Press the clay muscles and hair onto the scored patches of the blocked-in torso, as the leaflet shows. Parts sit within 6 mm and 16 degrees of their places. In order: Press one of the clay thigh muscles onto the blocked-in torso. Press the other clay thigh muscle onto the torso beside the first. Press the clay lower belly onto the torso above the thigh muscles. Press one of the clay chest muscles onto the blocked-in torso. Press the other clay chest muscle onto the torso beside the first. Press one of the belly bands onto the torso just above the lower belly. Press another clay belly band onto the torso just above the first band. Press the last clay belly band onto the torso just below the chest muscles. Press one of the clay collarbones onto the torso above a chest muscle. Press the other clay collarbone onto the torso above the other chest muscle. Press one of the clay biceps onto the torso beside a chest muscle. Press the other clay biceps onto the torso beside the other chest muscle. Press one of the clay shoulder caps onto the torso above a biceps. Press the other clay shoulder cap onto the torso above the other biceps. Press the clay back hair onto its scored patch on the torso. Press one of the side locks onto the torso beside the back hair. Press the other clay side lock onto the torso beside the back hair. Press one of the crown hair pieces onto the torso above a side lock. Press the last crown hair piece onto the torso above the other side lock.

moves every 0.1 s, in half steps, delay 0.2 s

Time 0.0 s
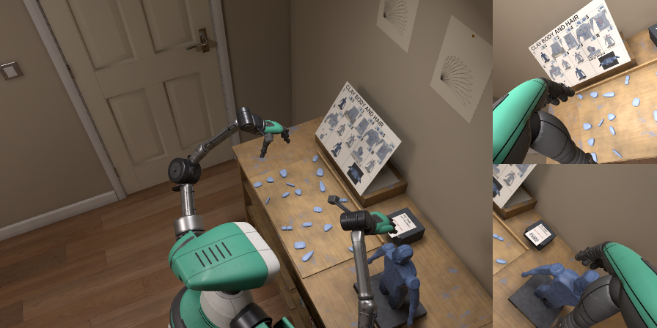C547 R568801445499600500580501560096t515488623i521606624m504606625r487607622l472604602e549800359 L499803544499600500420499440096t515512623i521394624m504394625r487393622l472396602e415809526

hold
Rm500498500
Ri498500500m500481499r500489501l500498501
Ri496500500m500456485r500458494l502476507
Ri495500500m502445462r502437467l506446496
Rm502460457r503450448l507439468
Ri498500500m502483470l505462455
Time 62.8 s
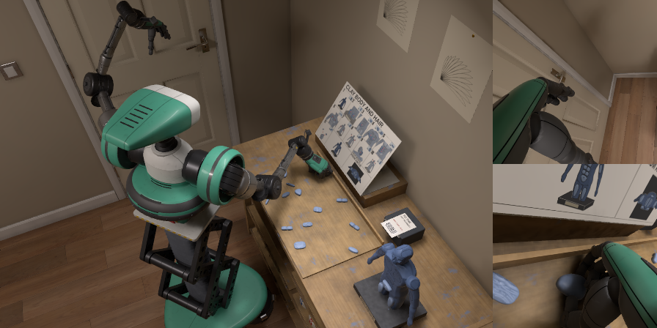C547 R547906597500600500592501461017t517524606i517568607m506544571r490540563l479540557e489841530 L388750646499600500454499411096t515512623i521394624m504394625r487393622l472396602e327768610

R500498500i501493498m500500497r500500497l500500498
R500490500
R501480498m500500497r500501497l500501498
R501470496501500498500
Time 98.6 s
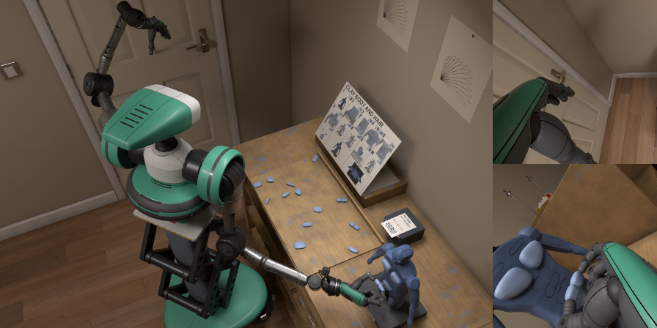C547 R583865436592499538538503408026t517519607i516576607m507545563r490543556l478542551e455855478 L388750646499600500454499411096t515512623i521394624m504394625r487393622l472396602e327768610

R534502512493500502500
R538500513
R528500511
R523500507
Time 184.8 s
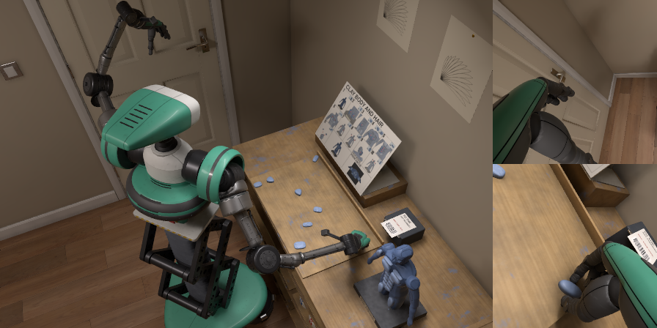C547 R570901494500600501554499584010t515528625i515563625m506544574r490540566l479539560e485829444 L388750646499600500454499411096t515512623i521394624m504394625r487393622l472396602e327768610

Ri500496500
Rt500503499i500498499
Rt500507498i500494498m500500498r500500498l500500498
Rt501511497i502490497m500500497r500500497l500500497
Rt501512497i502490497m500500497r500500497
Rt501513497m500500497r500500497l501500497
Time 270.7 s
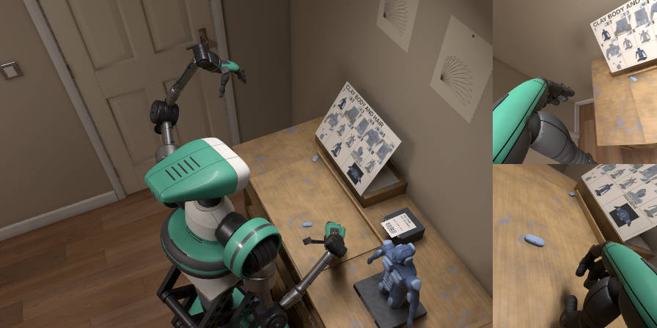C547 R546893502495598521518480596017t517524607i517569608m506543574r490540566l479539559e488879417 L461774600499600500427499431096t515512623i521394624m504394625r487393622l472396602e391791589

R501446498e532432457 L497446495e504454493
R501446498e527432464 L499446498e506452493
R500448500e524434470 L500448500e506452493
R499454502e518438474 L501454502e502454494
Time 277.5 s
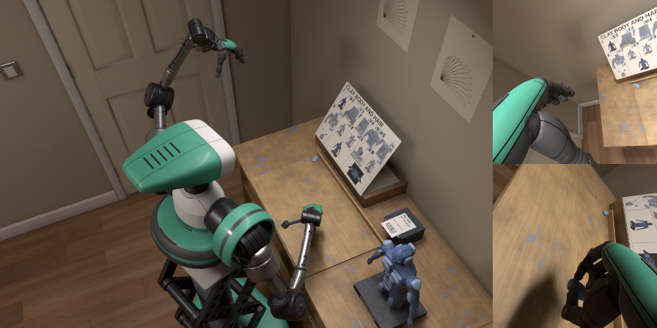C547 R533888517521598503490499599007t518531607i518562608m506544565r490541559l479541553e505847411 L461750600499600500427499432096t515512623i521394624m504394625r487393622l472396602e392768586

R545422413516488515500i501493496r500501498e510442426
R542420415514488515500l500500499e501448435
R543420413515490513500m500500499e490460449
R541420412515490513500i501493497e484474462
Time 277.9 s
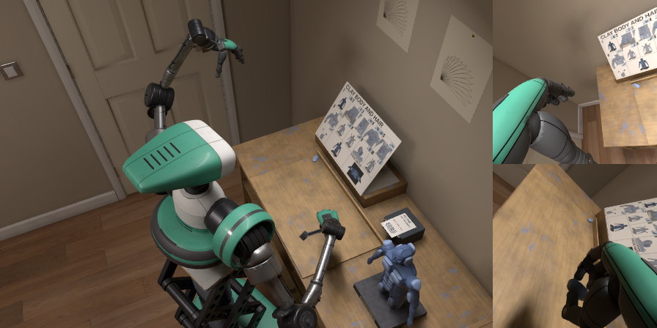C547 R543872499510598515482486597007t518531607i518562608m506545564r490543557l478542551e510836394 L461750599499600500427499431096t515512623i521394624m504394625r487393622l472396602e392768586

R539418413515490513500
R539418413515492511500
R539418413514494510500
R538418415514494508500
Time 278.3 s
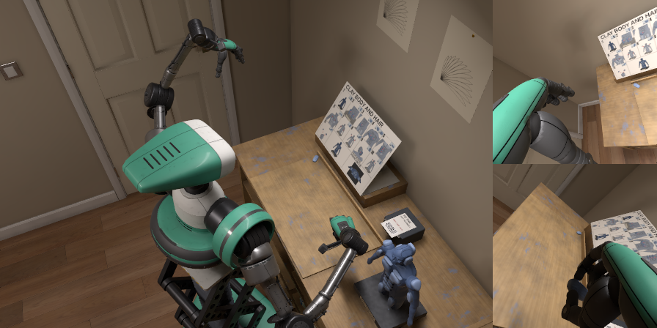C547 R551855482500596527477474594007t518531607i518562608m507545563r490543556l478542551e506830385 L461750599499600500427499431096t515512623i521394624m504394625r487393622l472396602e392768586

R540416416514494508500
R542416417515494507500
R544418417515494505500
R548418418516496503500
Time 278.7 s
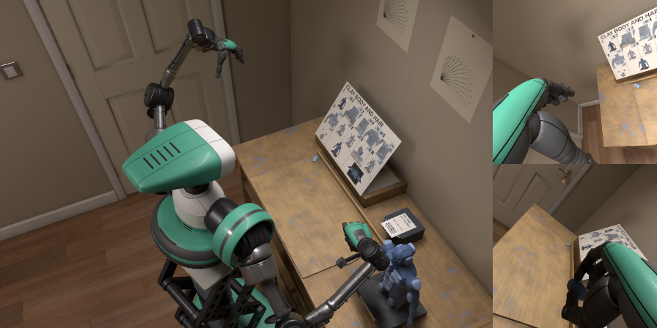C547 R559838465494593537475462589007t518531607i518562608m507545563r490543556l478542551e506828384 L461750599499600500427499431096t515512623i521394624m504394625r487393622l472396602e392768586

R551420419518496501500
R559422422519496499500e544460499
R566426426520496498500e550452500
R578434429520498496500e555444504
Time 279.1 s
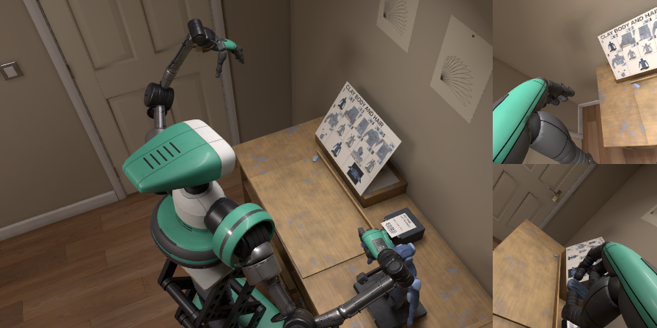C547 R568821449491587548472451583007t518531607i518562608m507545563r490543556l478542551e511825384 L461750599499600500427499431096t515512623i521394624m504394625r487393622l472396602e392768586

R586446436521498492500e558436509
R591470454514502488500e556428509
R587494474507506485500
R562520496501506490500
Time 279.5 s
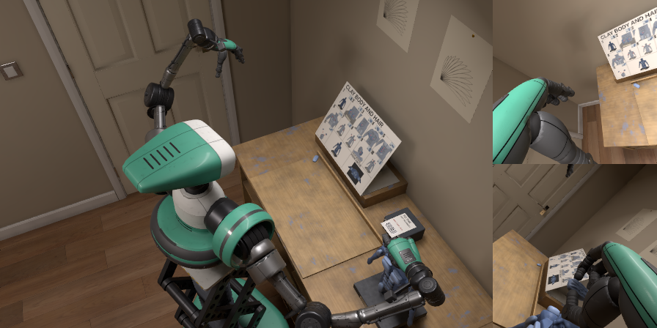C547 R583807435492579560468441574007t518531607i518562608m507545563r490543556l478542551e522814385 L461750599499600500427499431096t515512623i521394624m504394625r487393622l472396602e392768586

R532532512498504493500
R511528512
R503512505t499503498i501495497
Rt499501499i501496498m500500501r500500501l501500501
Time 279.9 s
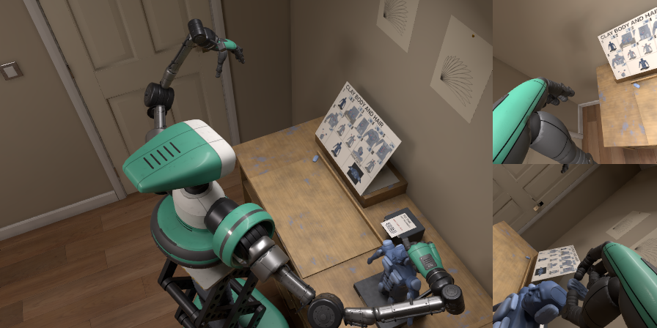C547 R596809434499578563466441573007t518531607i518562608m507545563r490543556l478542551e529805387 L461750599499600500427499431096t515512623i521394624m504394625r487393622l472396602e392768586

Rm500499502r500499502
R500502500501502498500m500499503l501499502
R496512505503504497500r500499502
R491520510503506497500
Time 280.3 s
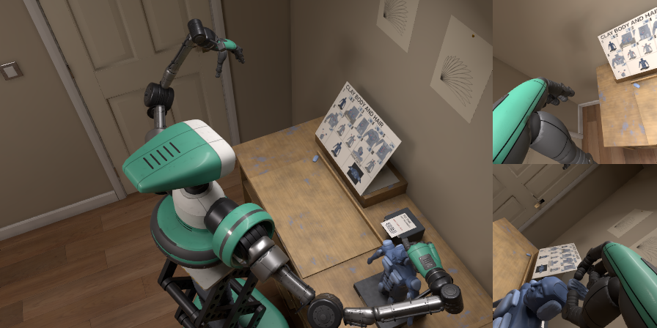C547 R596811434500578562466442574007t518531607i518562608m507545564r490543557l478542552e529806387 L461750599499600500427499431096t515512623i521394624m504394625r487393622l472396602e392768586

R490524512
R492520512
R494520513
R494518513
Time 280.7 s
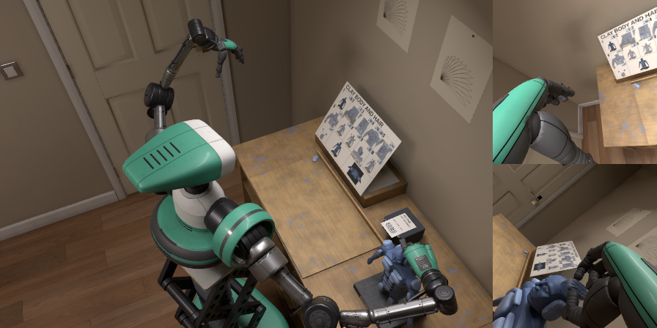C547 R595814436504577563467441574007t518531607i518562608m506544566r490542559l479541553e526811387 L461750599499600500427499431096t515512623i521394624m504394625r487393622l472396602e392768586

R497512510
hold
Rt500502499
Rt500503499i501495498r500500499
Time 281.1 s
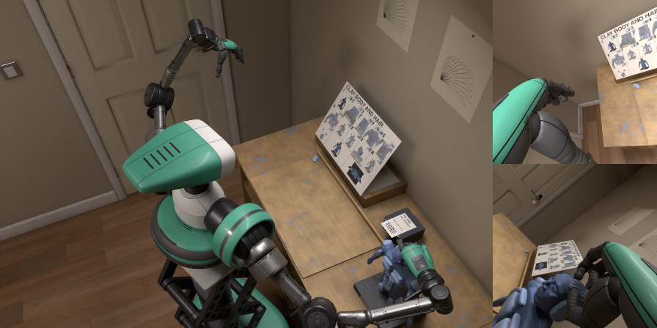C547 R594817438504577563467441574007t517531606i518562608m506544566r490542559l479541553e525813387 L461750599499600500427499432096t515512623i521394624m504394625r487393622l472396602e392768586

Ri500496498m500500499
R499502502t500501500i500499500m500500499
R500500500t500499500i500501500m500500501r500500501
Rt500498500i500501500m500500501
Rt500497500i500502500
Rt500497500i500503500
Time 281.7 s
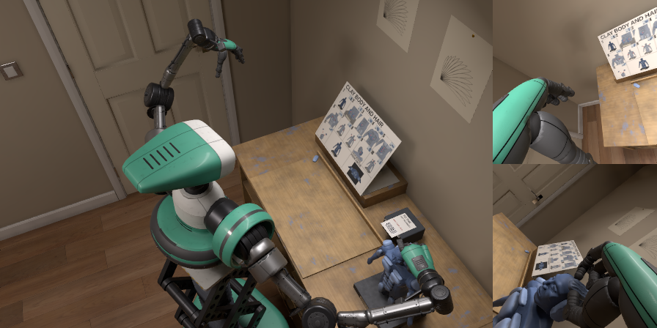C547 R594817438504577563467441574007t517531606i518562608m507544565r490542559l479541553e525813387 L461750599499600500427499431096t515512623i521394624m504394625r487393622l472396602e392768586

Rt500496500i500505500
Rm500500501r500500501l500500501
Rt500499500i499502500m500499504r500498503l500498502
Rm500500506r500498503l501498503
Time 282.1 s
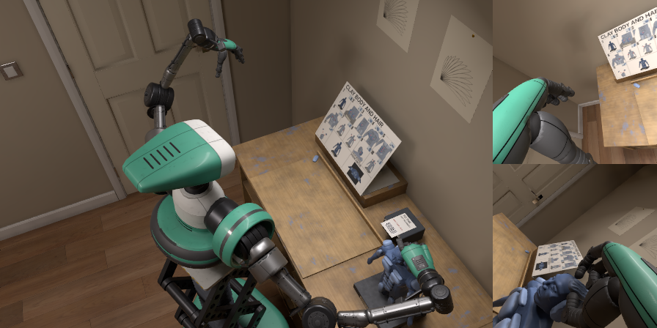C547 R594817438503577563467441574013t517527606i518566608m506544566r490542559l479541553e525813387 L461750599499600500427499431096t515512623i521394624m504394625r487393622l472396602e392768586

Rm500500506r500498503l501498503
Rr500500502l500500502
Rr500500502l500500502
Rm500500501r500500502
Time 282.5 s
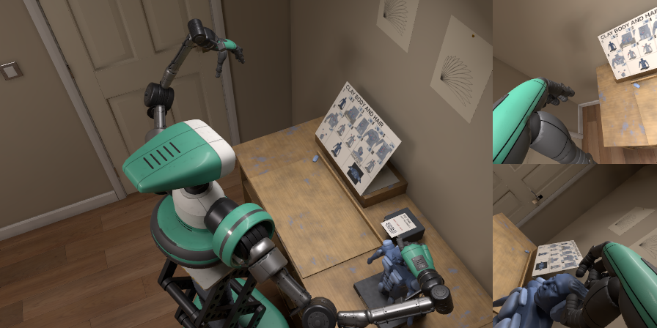C547 R594817438503577563467441574015t517526606i517568607m506544572r490540563l479538556e525813387 L461750599499600500427499431096t515512623i521394624m504394625r487393622l472396602e392768586

Rr500500502
R500498500l500501501
R501492496r500501501
R503484490
R505474483l500500501
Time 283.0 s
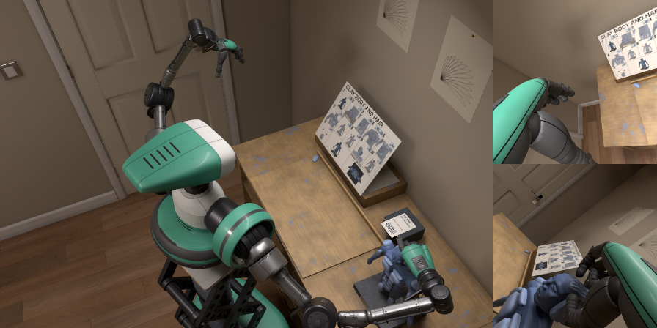C547 R595817438503577563467441574015t517526606i517568607m506544574r490540566l479539559e525813387 L461750599499600500427499431096t515512623i521394624m504394625r487393622l472396602e392768586

R509464476
R513448464e516458494
R514440460e519446493
R511456472
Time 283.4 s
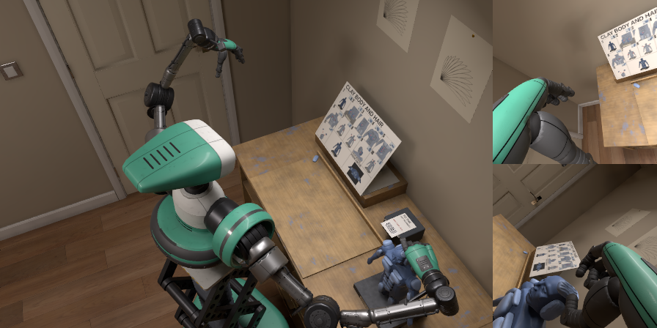C547 R596811434503577563467441574015t517526606i517568607m506544574r490540566l478539560e527810387 L461750599499600500427499431096t515512623i521394624m504394625r487393622l472396602e392768586

R503482489
hold
hold
hold
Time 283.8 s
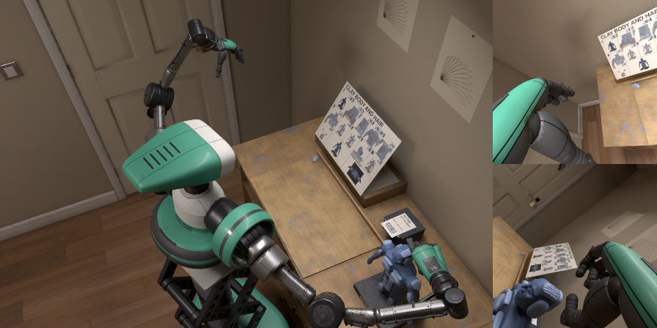C547 R598804429503577563467441574015t517526606i517568607m506544574r490540566l478539560e529802386 L461750599499600500427499431096t515512623i521394624m504394625r487393622l472396602e392768586

hold
Rt500500501i499501502
Rt501494509i498508511
Rt501482517i498522517
Rt501471516i499530513
Rt499471508i500524505
Rt498480500
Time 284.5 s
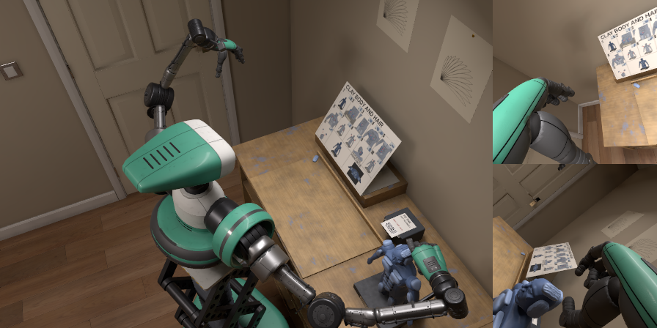C547 R598804429503577563467441574027t518519616i515579620m506544574r490540566l478539560e529802386 L461750599499600500427499431096t515512623i521394624m504394625r487393622l472396602e392768586

R500498500t497490498i500506499
hold
hold
hold
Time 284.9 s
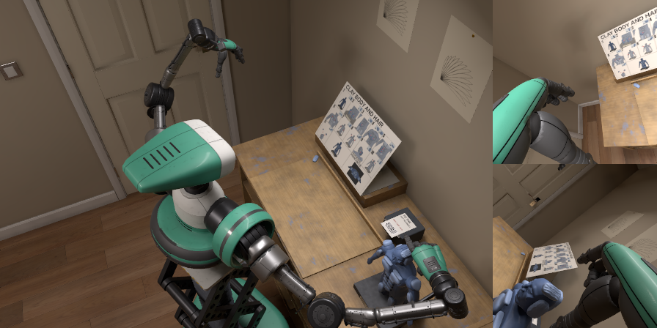C547 R598804429503577563467441574069t516489623i515604624m506544574r490540566l478539560e529802386 L461750599499600500427499431096t515512623i521394624m504394625r487393622l472396602e392768586

R497494510501510502500t500505501i500495501
R494488519500522506500t500511501i500489501
R492476533500534508500t500513501i500489500
R493468544500542508500t500513500i500493499
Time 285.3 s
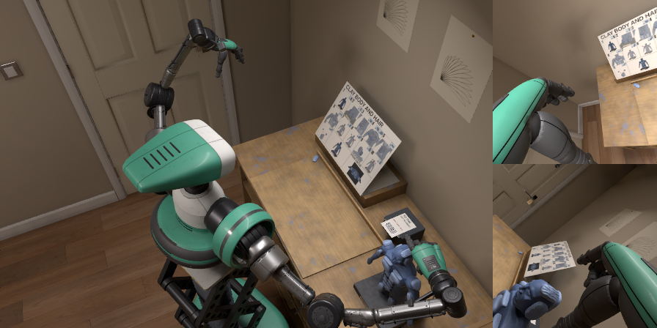C547 R598803430505577563471440575066t515491624i515599626m506544574r490540566l478539560e529804386 L461750599499600500427499431096t515512623i521394624m504394625r487393622l472396602e392768586

R500470550500546513500t500513500i500492499
R508480548502550515500t500513500i500488500
R510490536501546517500t500513500i500488500e468524488
R504498520500540515500t500511500i500488500e471516485
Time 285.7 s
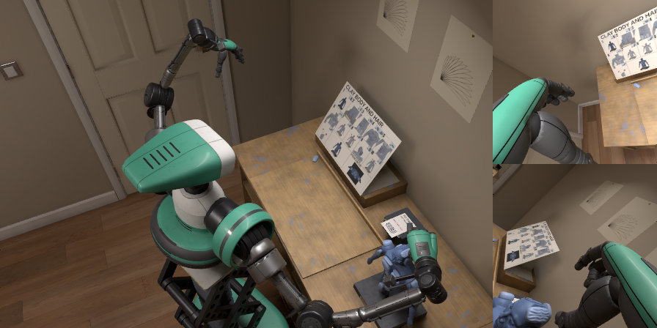C547 R598798439517579559499440580042t515508624i515586625m506544574r490540566l478539560e522813385 L461750599499600500427499431096t515512623i521394624m504394625r487393622l472396602e392768586

R498500512500532515500t500509500i500489500
R495500509498524512500t500507500i500495500
R494498507500512508500t500502500i500496500
R497500503499504502500t500503500
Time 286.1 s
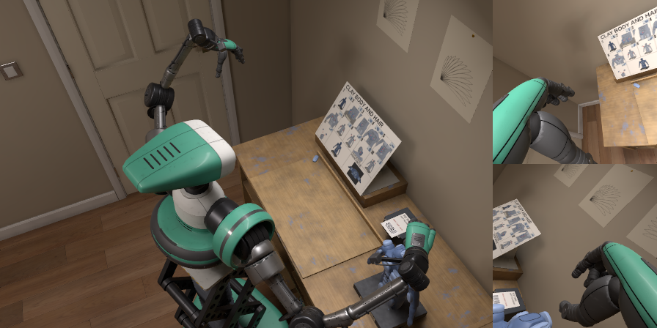C547 R599798443523582553527442577021t515521624i515571625m507544574r490540566l478539560e517817382 L461750599499600500427499431096t515512623i521394624m504394625r487393622l472396602e392768586

Ri500495499l500500499
Rt500501500i500499500l501500500
Rt500502500i500497500
Rt500501500i500501500 B503507504
R500498500i500501500 B507520512
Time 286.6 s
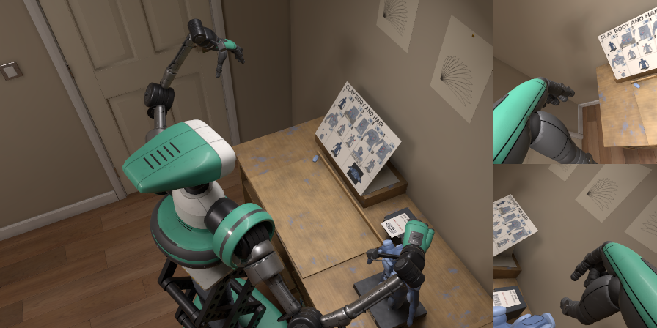C547 R598798444524582552531443576016t515524624i515568625m507544574r490540566l479539559e515818382 L461750599499600500427499431096t515512623i521394624m504394625r487393622l472396602e392768586

B512535521
B516547527
B519555531
B519557533
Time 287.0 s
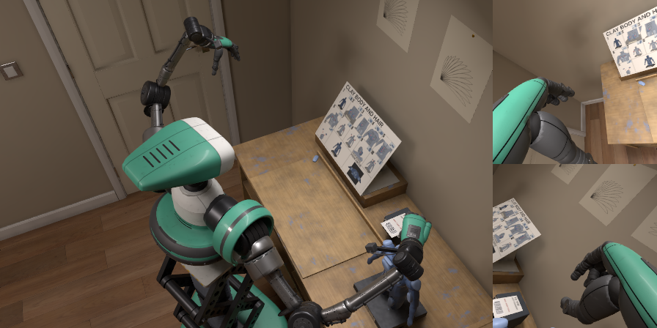C547 R597798454522582553529443577016t515525624i515569625m507544574r490540566l479539560e515818391 L455749605498600501429499429096t515512623i521394624m504394625r487393622l472396602e385768591

B518555532
B516548528
B513538522
B509524515
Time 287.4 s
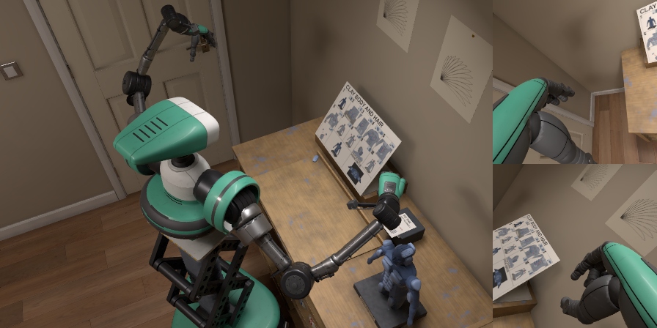C547 R586797494517583554521444580016t515525624i515569625m507544574r490540566l479539560e511817421 L431751632499600499436499423096t515512623i521394624m504394625r487393622l472396602e364768608

B505512507
B506511507
B512521514
B519534522
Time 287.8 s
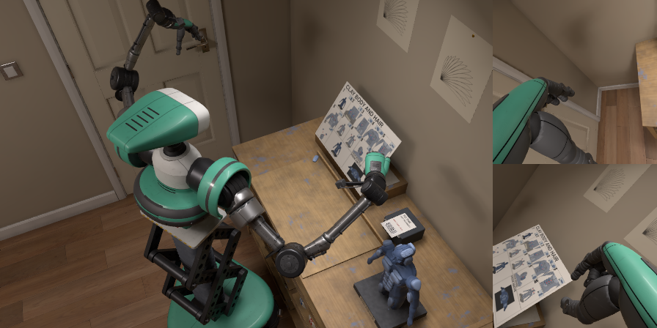C547 R579797511515583554518444581016t515525624i515569625m507544574r490540566l479539560e509817435 L418751642500600499440499420096t515512623i521394624m504394625r487393622l472396602e353768615

B525544528
B528551533
B529553535
B527550533
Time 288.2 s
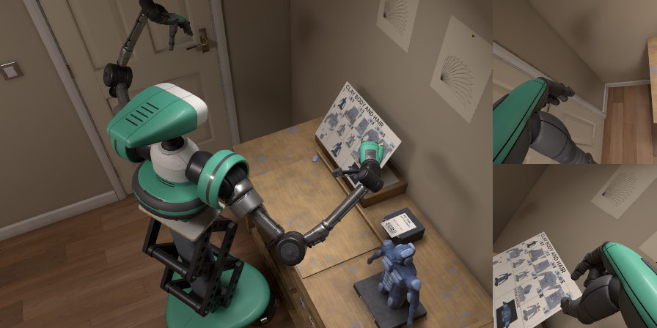C547 R575798531511582556514443581016t515525624i515569625m507544574r490540566l479539560e507818453 L407749652499600500444499417096t515512623i521394624m504394625r487393622l472396602e341768625

B524542528
B518532521
B511519513
hold
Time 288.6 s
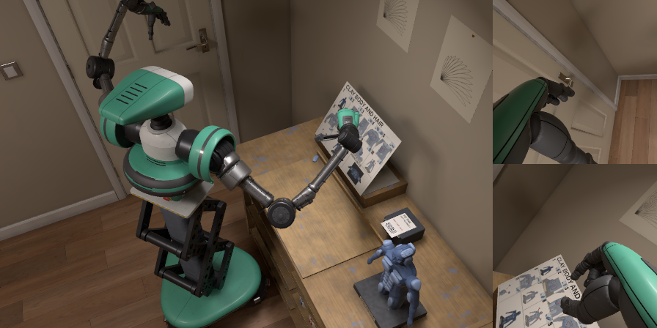C547 R561797569507583556506444582016t515525624i515569625m507544574r490540566l479539560e502817483 L382751674499600499452499412096t515512623i521394624m504394625r487393622l472396602e321768639

hold
hold
hold
hold
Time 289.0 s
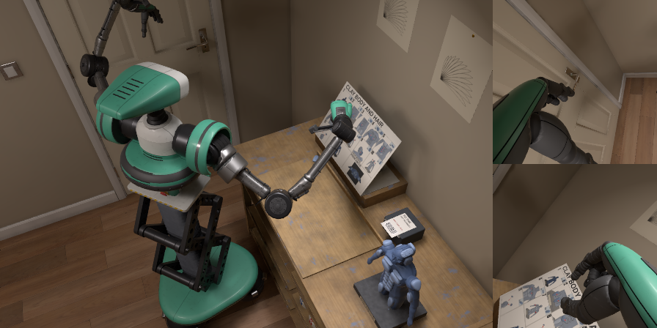C547 R557797577505582556504444582016t515525624i515569625m507544574r490540566l479539560e500817490 L376750678499600499454499411096t515512623i521394624m504394625r487393622l472396602e316768642

hold
hold
hold
hold
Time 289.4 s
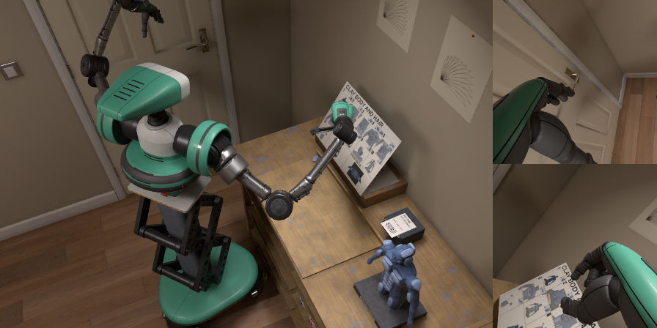C547 R558797577505582556504443582016t515525624i515569625m507544574r490540566l479539560e500818490 L376750678499600499454499411096t515512623i521394624m504394625r487393622l472396602e316768642

R498522508499512504500
R494544519498526508500
R494566527498536512500
R499578531500544515500
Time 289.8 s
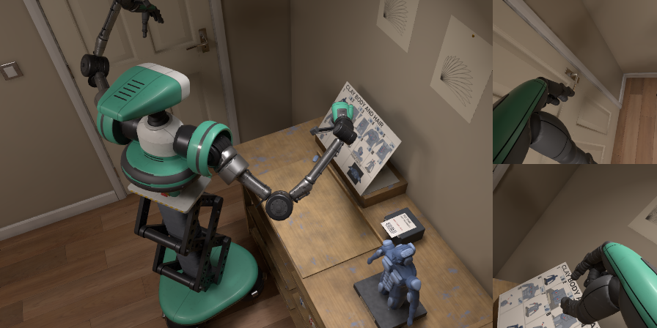C547 R558799577506583556507444582016t515525624i515569625m507544574r490540566l479539560e500818490 L377750677499600500454499411096t515512623i521394624m504394625r487393622l472396602e316768642

R504598535502550520500
R508612536506554523500
R507618540505554525500
R503616547503554524500
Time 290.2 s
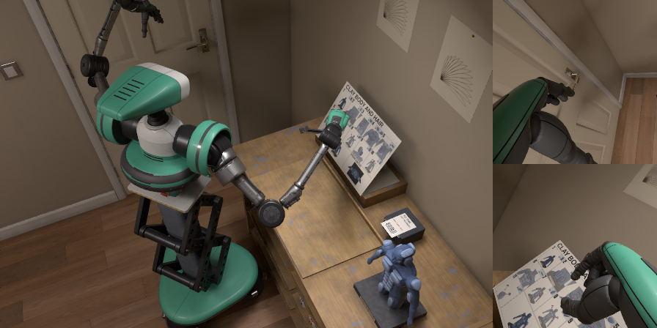C547 R558815583513584552537447576016t515525624i515569625m507544574r490540566l479539560e491825486 L376750678499600499454499411096t515512623i521394624m504394625r487393622l472396602e316768642

R494612555499554525500
R484608560494556525500
R479604563488558526500
R474600565484560524500
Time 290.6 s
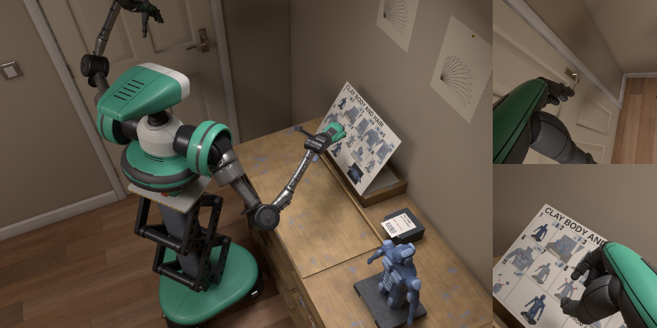C547 R558839592517586548571456555016t515525624i515569625m507544574r490540566l479539560e485834490 L377750677499600500454499411096t515512623i521394624m504394625r487393622l472396602e316768642

R470594566482560524500
R466588565480560523500
R467584561479560523500
R468582557479560523500
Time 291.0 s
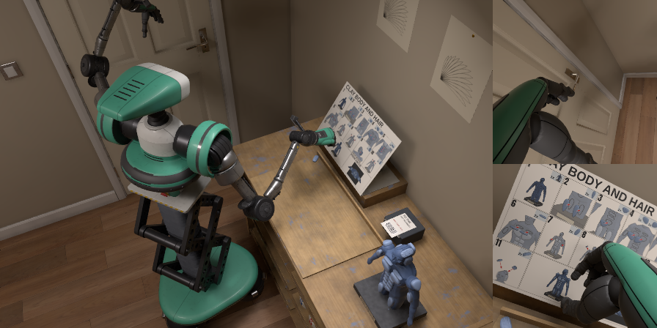C547 R553860604517593533594474524016t515525624i515569625m507544574r490540566l479539560e479848513 L377750677499600500454499411096t515512623i521394624m504394625r487393622l472396602e316768642

R470580550479558521500
R475576542479556521500e498478612
R482566532482550518500e513470589
R487556521488540513500e521466569
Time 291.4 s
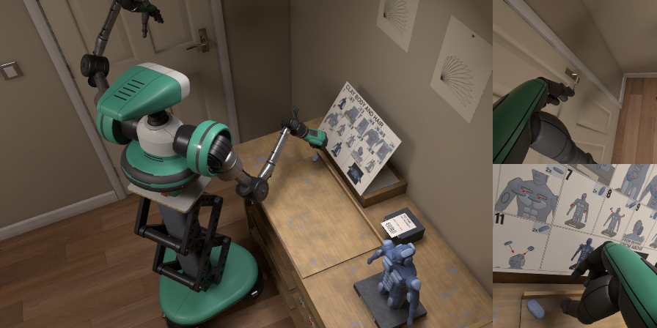C547 R546878615511599513599491486016t515525624i515569625m507544574r490540566l479539560e475850539 L377750678499600499454499411096t515512623i521394624m504394625r487393622l472396602e316768642

R493552510491530510500e518472545
R496544505494520507500e511480533
R498528501e505492518
R498510501499502502500
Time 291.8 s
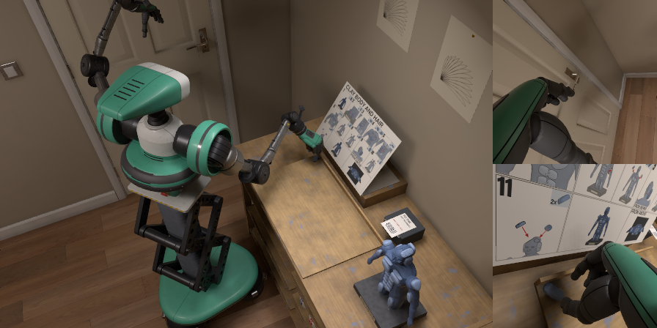C547 R543890620504600501591497458016t515525624i515569625m507544574r490540566l479539560e478844554 L377750678499600499454499411096t515512623i521394624m504394625r487393622l472396602e316768642

hold
hold
hold
hold
R499500502
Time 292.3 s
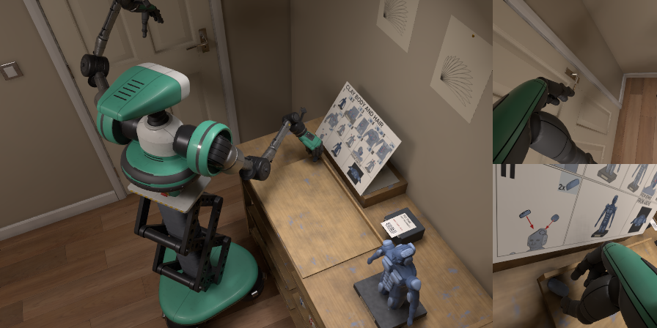C547 R542894620502600499589498454016t515525624i515569625m507544574r490540566l479539560e478843556 L377750677499600499454499411096t515512623i521394624m504394625r487393622l472396602e316768642

hold
hold
R502498501
hold
hold
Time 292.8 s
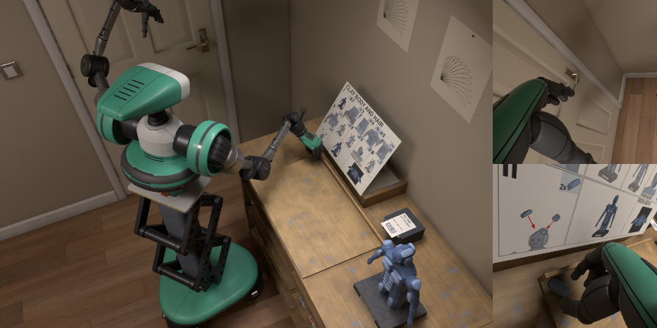C547 R542894620502600499589498454016t515525624i515569625m507544574r490540566l479539560e478843557 L377750678499600499454499411096t515512623i521394624m504394625r487393622l472396602e316768642

R504516495502504501500
R507532492502508501500
R506534493
R503524497
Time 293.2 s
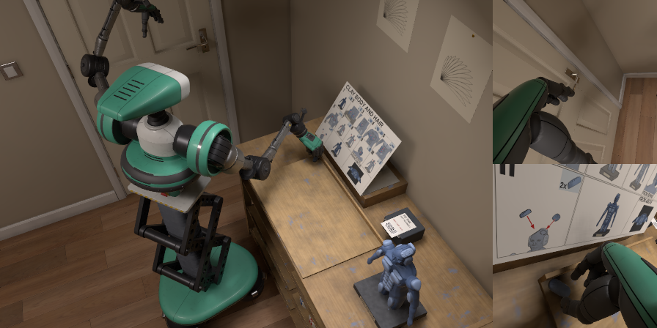C547 R543896620501600499588499453016t515525624i515569625m507544574r490540566l479539560e478843557 L377750678499600499454499411096t515512623i521394624m504394625r487393622l472396602e316768642

R501520498
R498516499e506496500
R500510500e509496498
Rt500499500
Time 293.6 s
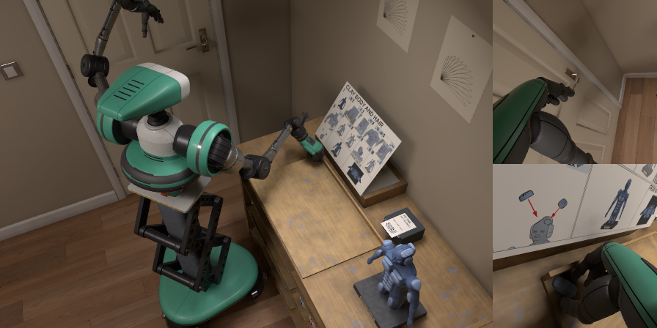C547 R543901619501600500587499451016t515525624i515568625m507544574r490540566l479539560e478842558 L377750677499600499454499411096t515512623i521394624m504394625r487393622l472396602e316768642

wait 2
R502504501t501502500i500499500
R502502501t500504500i500496500
hold
Rt500505500i500496500
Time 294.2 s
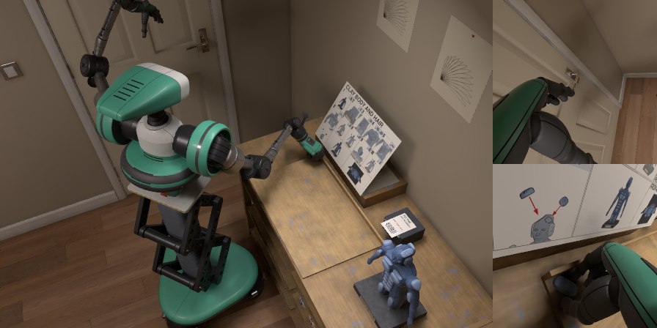C547 R543901619502600500587499451015t514525624i515568625m507544574r490540566l479539560e479842557 L376750677499600499454499411096t515512623i521394624m504394625r487393622l472396602e316768642

Rt501504500i501496500
Rt501505500i500496500
R501502498t501505500i500496500
Rt500505500i500496500
